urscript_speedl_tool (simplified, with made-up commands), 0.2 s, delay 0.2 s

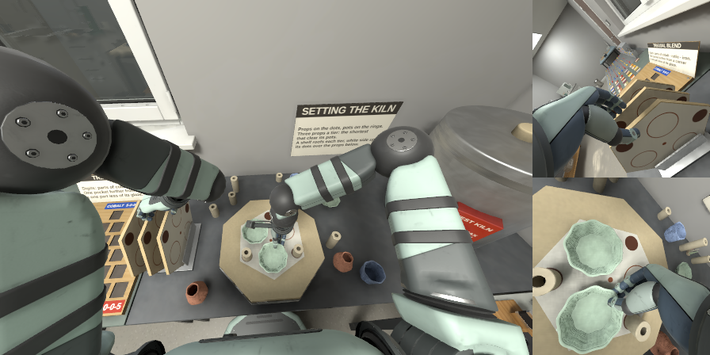R 32 594 228, -9 88 -47, 17 47 86, 3, tips 12 29 105, 18 44 106, 4 45 105, -10 40 102. L -293 443 259, -22 97 6, 97 21 8, 40, tips 13 -13 104, 18 -66 105, 4 -66 105, -11 -66 102. Base. Head -4 49. Camera 698, 0 75 66, 100 0 0

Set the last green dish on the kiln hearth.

right: speedl(in_tool([-0.076, 0.089, -0.101, 0.00, -0.34, -0.64]), a=5)
right: rq_move(160)
right: set_thumb([0.005, -0.027, 0.000])
right: set_index([0.001, 0.030, -0.002])
right: set_middle([0.000, 0.032, 0.000])
right: set_ring([0.000, 0.027, -0.002])
left: speedl(in_tool([-0.002, -0.001, 0.000, 0.00, 0.00, 0.00]), a=5)
left: rq_move(129)
left: set_thumb([0.000, 0.000, 0.000])
left: set_index([0.000, 0.000, 0.000])
left: set_middle([0.000, 0.000, 0.000])
left: set_ring([0.000, 0.000, 0.000])
set_base([0.000, 0.000, 0.00])
set_head([0.00, 0.00])
